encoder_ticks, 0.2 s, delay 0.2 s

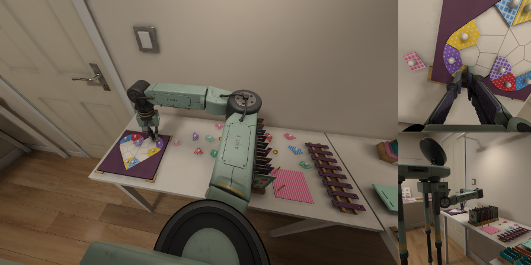R joints 15 98 -89 104 -81 86 -108, 619 310 33, -1 4 -100, -28 96 4, 9. Torso joints 610. Base. Head 10 48. Camera 234 14 538, 66 12 -74, 17 -98 0
2222,3165,1033,3230,1126,3031,822,9,610,0,0,2048,2162,2593

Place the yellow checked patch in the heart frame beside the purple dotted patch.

2226,3163,1034,3234,1124,3027,822,22,610,0,0,2048,2162,2593
